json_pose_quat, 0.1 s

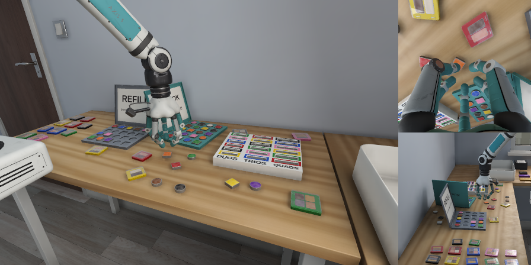R 433 -262 50, 2 0 -100, 100 -6 2, 39, tips 0 -28 146, 26 -8 146, 16 22 146, -16 22 147, -26 -9 147. Base. Camera -115 -586 333, 86 33 -38, 34 -94 -4
{"arm": {"position": [0.433, -0.262, 0.050], "rotation": [0.010, 0.729, 0.685, 0.008], "gripper": 0.039, "thumb": [0.000, -0.028, 0.146], "index": [0.026, -0.008, 0.146], "middle": [0.016, 0.022, 0.146], "ring": [-0.016, 0.022, 0.147], "little": [-0.026, -0.009, 0.147]}, "base": [0.000, 0.000, 0.000]}

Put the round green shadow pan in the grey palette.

{"arm": {"position": [0.428, -0.318, 0.046], "rotation": [0.004, 0.726, 0.688, 0.000], "index": [0.026, -0.008, 0.147], "middle": [0.016, 0.023, 0.146], "little": [-0.026, -0.008, 0.147]}}
